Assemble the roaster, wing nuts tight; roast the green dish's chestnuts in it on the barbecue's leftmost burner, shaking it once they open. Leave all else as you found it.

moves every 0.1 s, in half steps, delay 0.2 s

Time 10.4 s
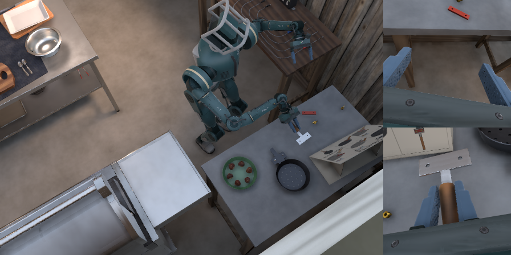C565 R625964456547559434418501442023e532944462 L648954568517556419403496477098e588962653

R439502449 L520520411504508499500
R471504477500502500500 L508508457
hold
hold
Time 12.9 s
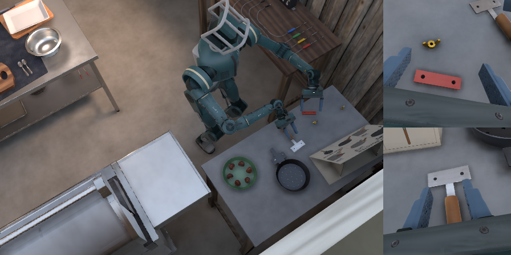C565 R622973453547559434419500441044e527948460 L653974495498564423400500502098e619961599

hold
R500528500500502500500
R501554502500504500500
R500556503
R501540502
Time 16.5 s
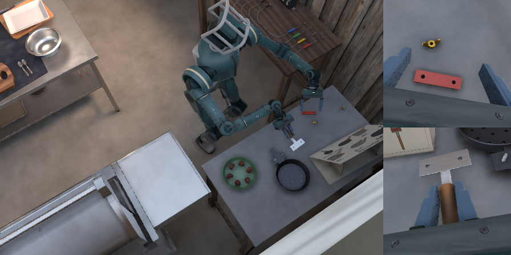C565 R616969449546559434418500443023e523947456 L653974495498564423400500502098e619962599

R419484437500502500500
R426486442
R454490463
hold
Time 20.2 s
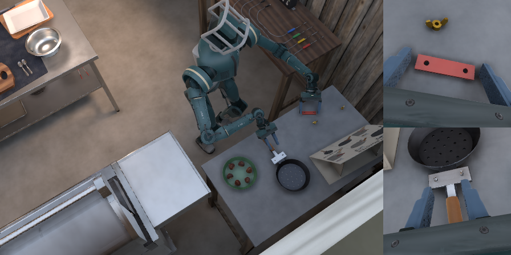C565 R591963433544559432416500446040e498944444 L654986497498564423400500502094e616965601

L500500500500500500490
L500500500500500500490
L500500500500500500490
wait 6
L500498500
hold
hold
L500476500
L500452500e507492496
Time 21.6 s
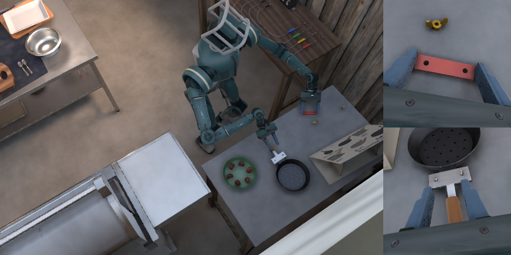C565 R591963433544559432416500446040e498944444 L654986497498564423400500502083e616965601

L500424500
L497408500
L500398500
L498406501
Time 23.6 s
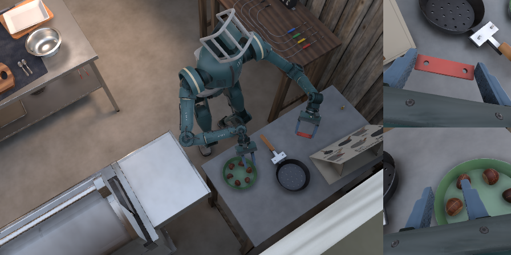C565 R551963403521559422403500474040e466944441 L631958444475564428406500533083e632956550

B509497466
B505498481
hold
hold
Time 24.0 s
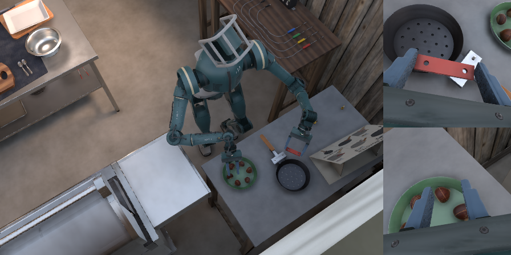C565 R530963393509559420401500489040e451944444 L614958422464564432411500547083e631956527

hold
hold
hold
L481496537504486499500
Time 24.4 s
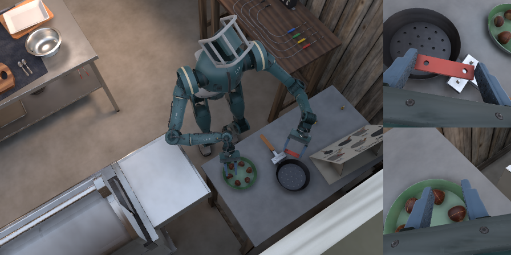C565 R528963393509559420401500490040e450944444 L613958421464564432412500547083e631956526

L462492573507472499500
L453488591507466499500
L454490588507466499500e507514549
L457494577507466499500
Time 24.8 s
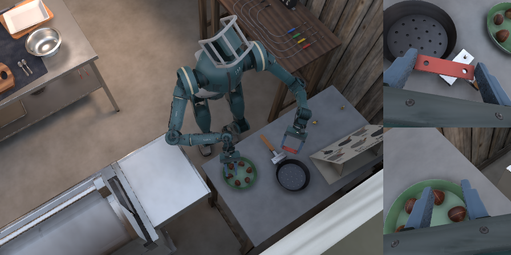C565 R528963393508559420401500490040e450944444 L609957428472566430407500538083e633957532

L463496565504464499500
L471500543504464499500
L475506520503466500500
L485512494502466499500
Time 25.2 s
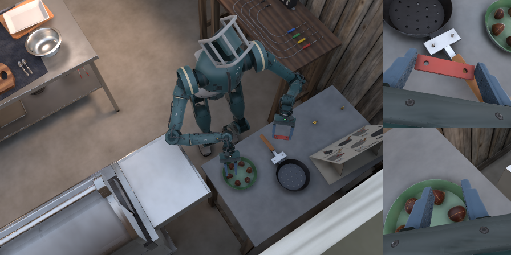C565 R528963393509559420401500490040e450944444 L600955445491569428401500512083e634960540

L493516472499464498500
L501520448499464498500
L506526430497464500500e477492438
L511530416496466498500e492468437
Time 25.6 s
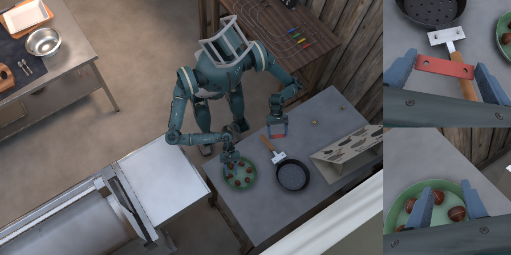C565 R528963393508559420401500490040e450944444 L597958445511569429401501485083e628963532

L514532408494466499500e492458434
L514532405493466498500e489446431
L514530410493468498500e491438432
L511516444494480499500e495456457
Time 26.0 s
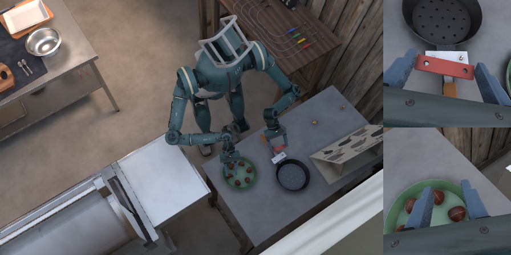C565 R528963393508559420401500490040e450944444 L599964428530567433409501460083e624959518

hold
hold
hold
L498514523500498500500e510500512
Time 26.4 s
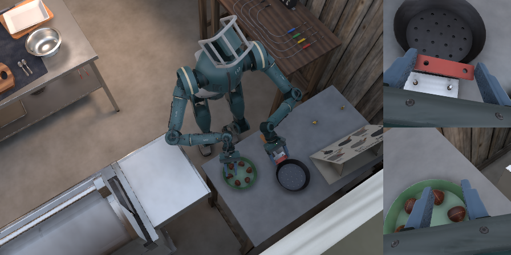C565 R528963393508559420401500490040e450945444 L601968415541564436416500446083e623950509

L497522544500496500500e521498522
L498516535e517498517
L500506513e507496505
L500512500e502496499
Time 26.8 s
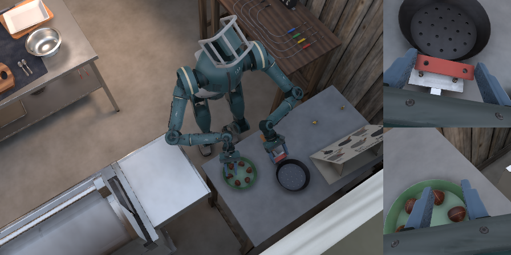C565 R528963393508559420401500490040e450944444 L601970420542564436417500445083e625950511

L500520500e503496500
L500524500e503496500
L500522500e503496500
L500514500e500498500
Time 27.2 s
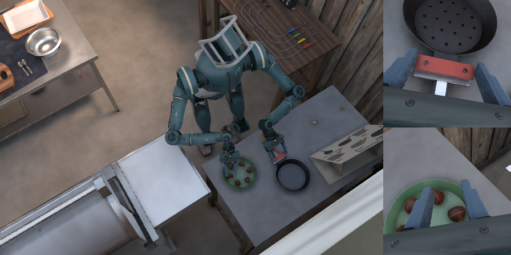C565 R528963393508559420401500490040e450945444 L601973422542564436417500445083e627949512

Le500498500
hold
hold
L500502500500498500511
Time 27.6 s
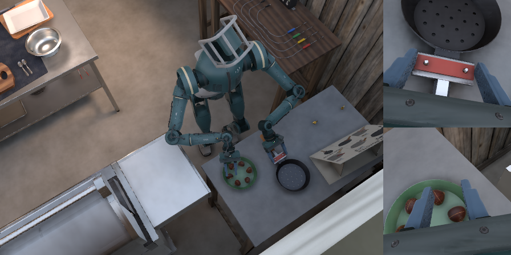C565 R528963393508559420401500490040e450944444 L601976422542564436417500445083e627949513

hold
hold
hold
L501478502501502502500e509478495
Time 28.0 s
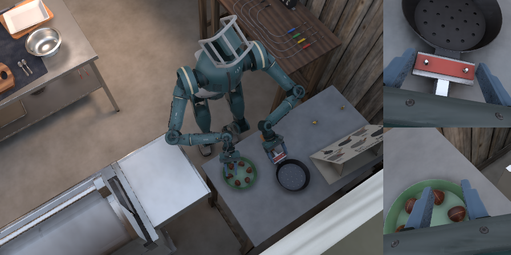C565 R528963393508559420401500490040e450944444 L601976422543564436417500444092e627949512

L505440503503502500500e519450489
L526430509507500502460e526448500
L556458521516502507460e536460525
L581486529522504511460
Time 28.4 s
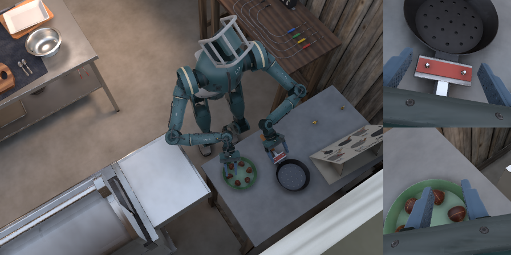C565 R528963393508559420401500490040e450944444 L601970422542565437417500445094e629944511

L595502533524504514463
L596508537524504514500
L594508541526504512500
L588510549526504512500
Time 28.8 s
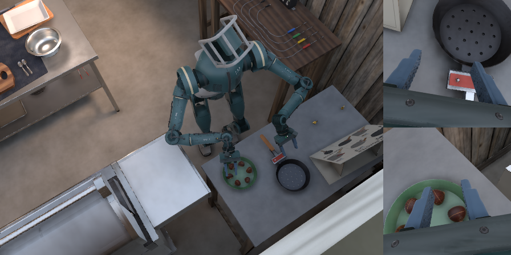C565 R528963393509559420401500490040e450944444 L617965428536576446416502447067e637937519

L581512557527504514500
L573516566527504514500
L567516574524504514500
L562518584524504514500
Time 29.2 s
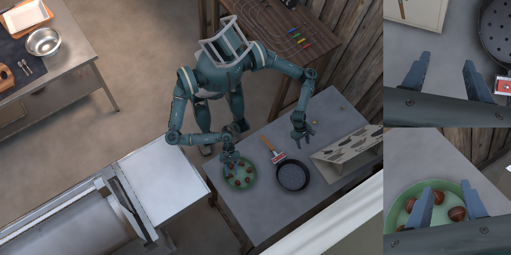C565 R528963393509559420401500490040e450944444 L636968439526588461414504450048e644933531

L554520590526504515500
L550522594526506515500
L549522597526506515500
L548520598526504515500
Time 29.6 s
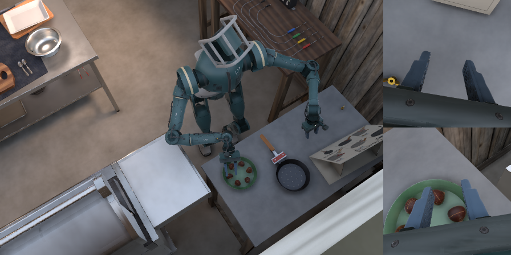C565 R528963393509559420401500490040e450944444 L649972457515596478412503453048e648930543

L546520599526504515500
L537514576520504512500
L517506536
L504502507
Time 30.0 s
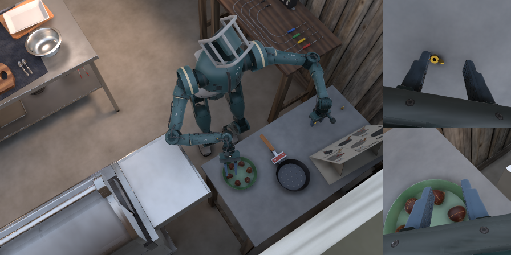C565 R528963393509559420401500490040e450944444 L660976478503600496410501457048e649927555

hold
hold
R504500502
R522498511502496499500
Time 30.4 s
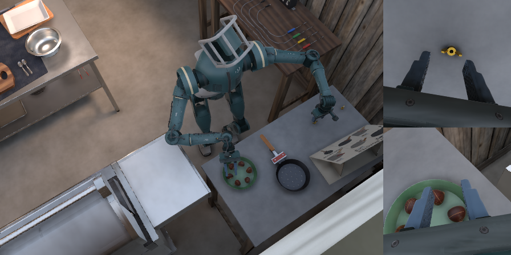C565 R528963393508559420401500490040e450944444 L662977483500600500409500458048e650927557

R553496526502490496500e532496492
R587492545502484496500e554488486
R616486565502476496500e577486486
R633482585502472496500e592476486
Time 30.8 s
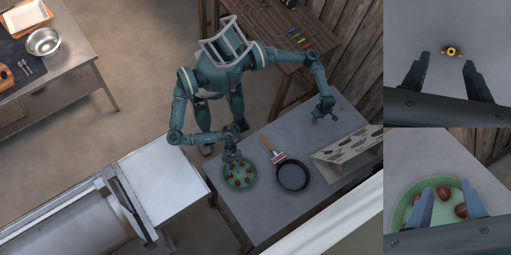C565 R534963395512559420401502486040e453944443 L662977483500600500409500458048e650927556

R638480601500470497500e602470491
R632478612500468500500e605464498 L500500500
R620480616498468501500e600462505
R598484608496472501500e590462511
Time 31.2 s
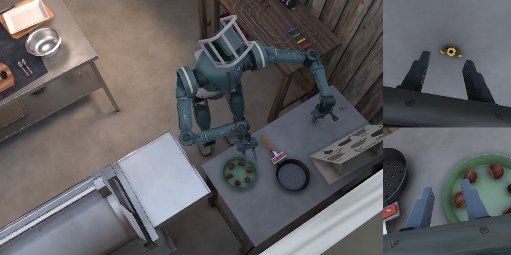C565 R561959413529559425406504467040e473939440 L662977483500600500409500458048e650927556

R575488594494478502500e570466512
R552492571495482504500e553476513
R531494544498488501500e530484508
R513498518
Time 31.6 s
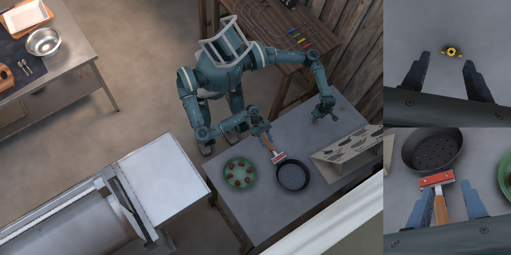C565 R583956436542558430414501449040e492931442 L662977483500600500409500458048e650927556

hold
R500500500500500500500
R500500500
R500502500500500500506
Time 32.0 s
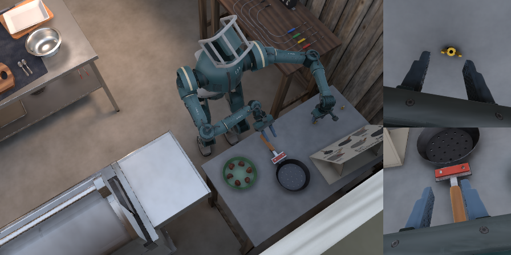C565 R587955442546557432417500444040e497929444 L662977483500600500409500458048e650927556

R499532498
R499566498498500501500
R500556500
R501524502500498500500
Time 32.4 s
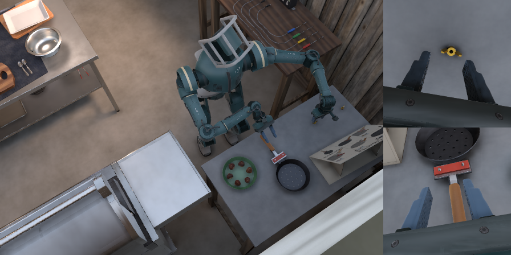C565 R587960442545557432417500444046e496931444 L662977483500600500409500458048e650927556

hold
hold
R496524495500502500500
R492546491502504499500
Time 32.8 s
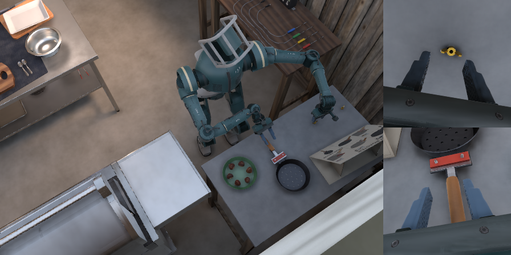C565 R587965442546557432417500444046e496934444 L662977483500600500409500458048e650927556

R494550492
R497538497
R500522503
hold
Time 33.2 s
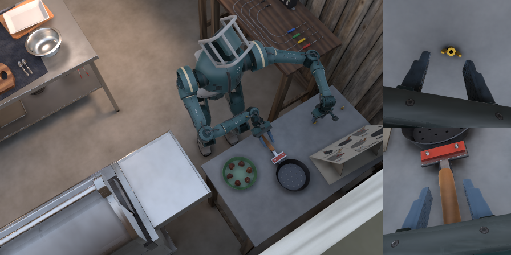C565 R586974440545558432416500445046e494938445 L662977483500600500409500458048e650927556

R500500500
R500498500500500500460
R500498500500500500460
R500500500500500500460
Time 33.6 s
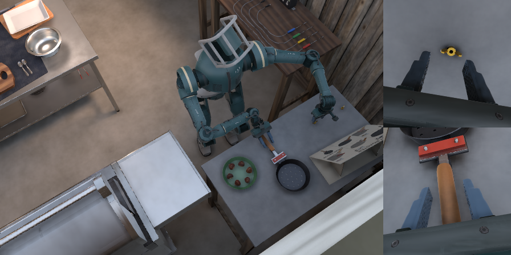C565 R586975440545557432416500445044e494939445 L662977483500600500409500458048e650927556

hold
hold
hold
hold
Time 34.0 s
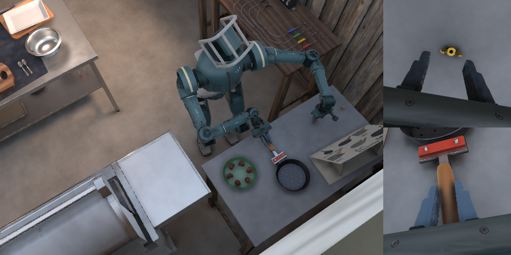C565 R586975440545557432416500445023e494939445 L662977483500600500409500458048e650927556

hold
L495522497
L491544492
L492546494
L497536497
L500520500
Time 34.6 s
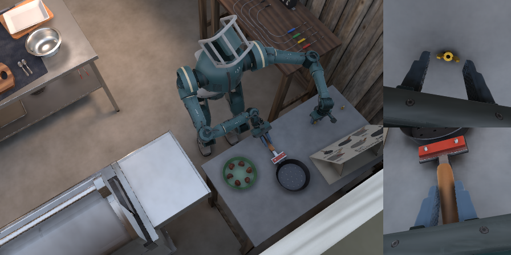C565 R586975440545557432416500445023e494939445 L661983482500600500409500458048e649928556

hold
hold
L500500500500500500460
L500500500500500500460
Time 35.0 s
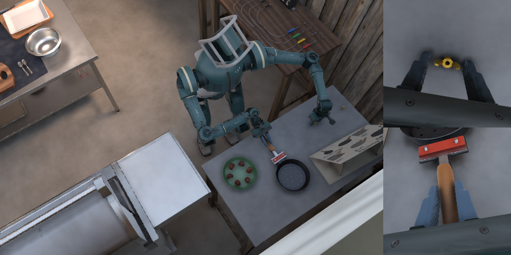C565 R586975440545557432416500445023e494939445 L661986482500600500409500458048e649930556

L500500500500500500460
L500500500500500500464
hold
hold
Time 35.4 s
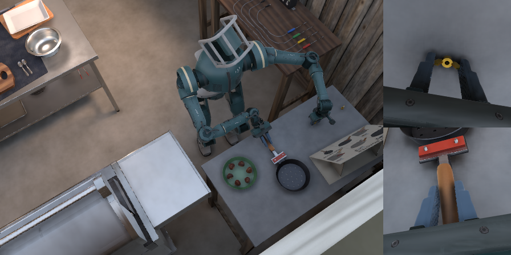C565 R586975440545557432416500445023e494939445 L661986482500600500409500458034e649929556

L500480500
L499458498500498500500
L491440492500492500500
L482434481500480500500
L462452461500456500500
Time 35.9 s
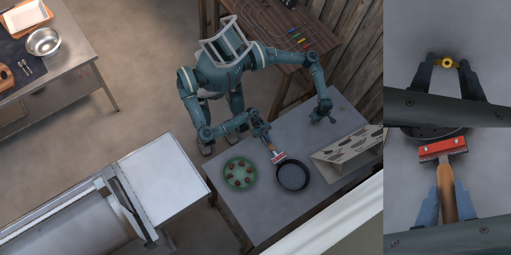C565 R586975440545557432416500445023e494939445 L661982482500600500409500457034e649928556

L443478444501436502500
L432492434501426502500
L430494431500420500500e485510429
L430494431500420500500
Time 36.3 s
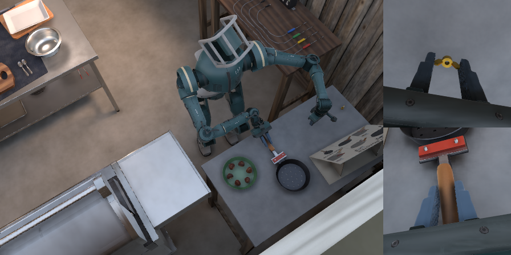C565 R586975440545557432416500445023e494939445 L653972474500600500426500432034e649928548

L430494431500420500500
L430496431500420500500
L430496431500420500500
L430494431498420501500
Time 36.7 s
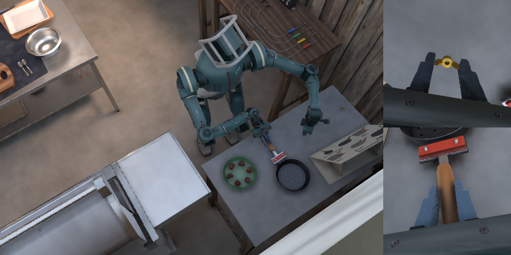C565 R586975440545557432416500445023e494939445 L637971459500600500477500403034e645931532

L430494431498420501500e460494427
L431494433500420500500e458484431
L431494430500420500500e450488430
L431494430500420500500
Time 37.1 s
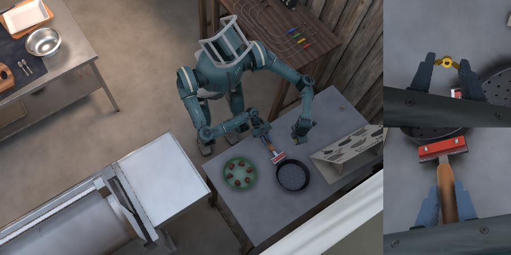C565 R586975440545557432416500445023e494939445 L622970444500600500536500407034e636932515

L433494436500426500500
L458496462498454501500
L487498487497484500500
L502500499
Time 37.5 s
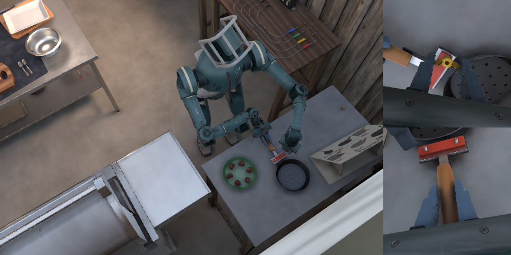C565 R586975440545557432416500445023e494939445 L607969429500600501582500442034e624929500

L503502500500500500500
L500502500
L500502500
L500512500500496500500
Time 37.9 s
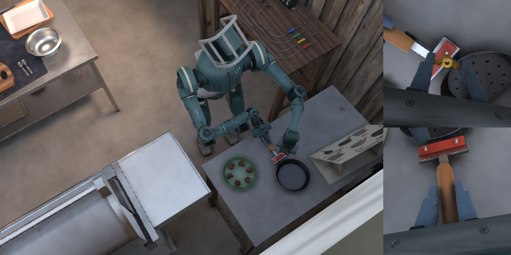C565 R586975440545557432416500445023e494939445 L606968427500600499586499448034e622929499

L500524500500492500500
L500526500500492500500
L501522502
L501518502500498500500
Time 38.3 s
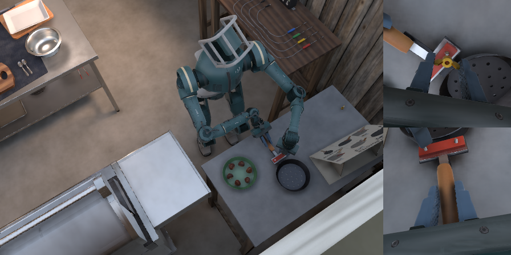C565 R586975440545557432416500445023e494939445 L605971427500600500587500451034e622931499

L500512500
L500506500
L500504500
hold
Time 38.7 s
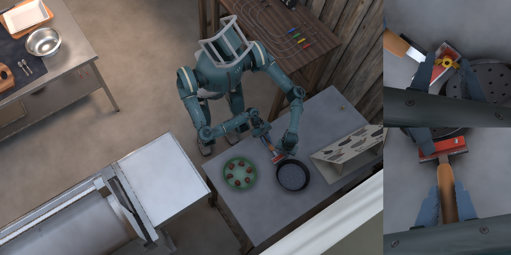C565 R586975440545557432416500445023e494939445 L606975427500600500588499453034e622933499

hold
L500502500500546500500
L500502500500594500500
L500502500500610500500
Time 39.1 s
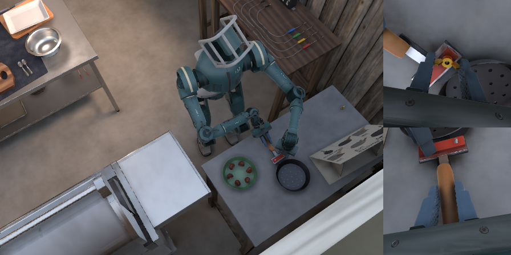C565 R586975441545557432416500445023e494939445 L606975427500600500586499450034e622933499

L500502500502610499500
L500502500500612497500
L500502500499612498500
L500502500500612500500
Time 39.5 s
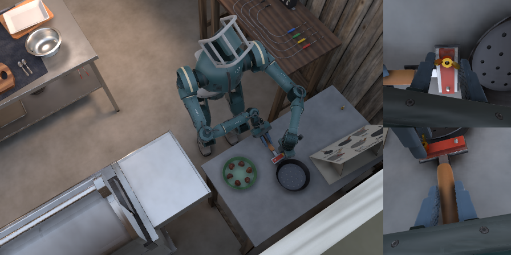C565 R586975441545557432416500445023e494939445 L606975427501600500522500402034e623930499

L500502500500612500500
L500502500499612498500
L500502500499612498500
L500502500499610498500
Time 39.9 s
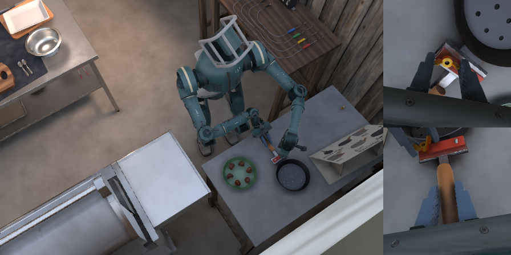C565 R586975441545557432416500445023e494939445 L606975427501600500442500418034e624928500

L500502500499610498500
L500502500500612500500
L500502500502612499500
L500502500500612497500
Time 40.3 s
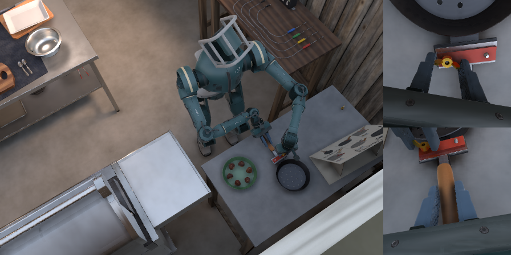C565 R586975441545557432416500445023e494939445 L606975427501600499401500488034e625927500

L500502500499612498500
L500502500499612498500
L500502500499612498500
L499502498499612498500
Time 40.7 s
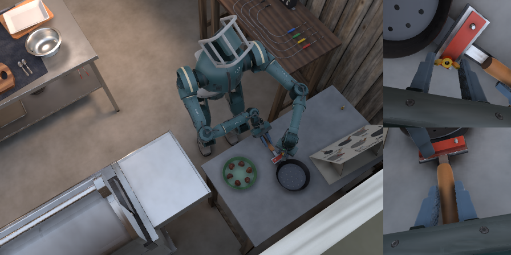C565 R586975440545557431416500445023e494939445 L606975427500600499425500566034e625925500

L499502498499612498500
L499502498499612498500
L500502500499612498500
L500502500497610500500
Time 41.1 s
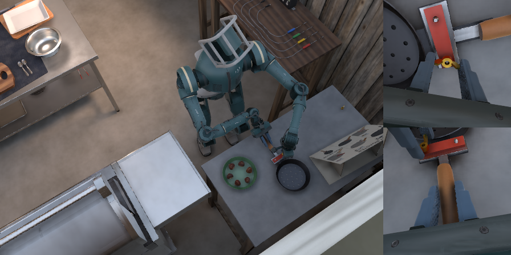C565 R586975440545557431416500445023e494939445 L606975427500600500499500600034e625924500

L500502500497610500500
L499502498497612500500
L499502498498612501500
L500502500500612500500
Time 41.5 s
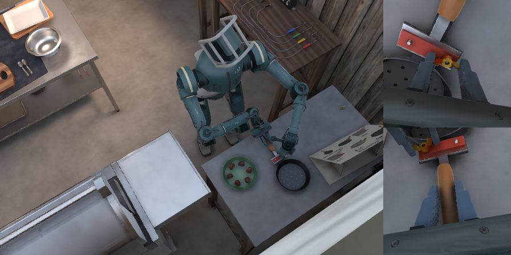C565 R586975440545557431416500445023e494939445 L606975427500600500573500568034e625923500

L500502500500604500510
L500502500500566500509
hold
hold
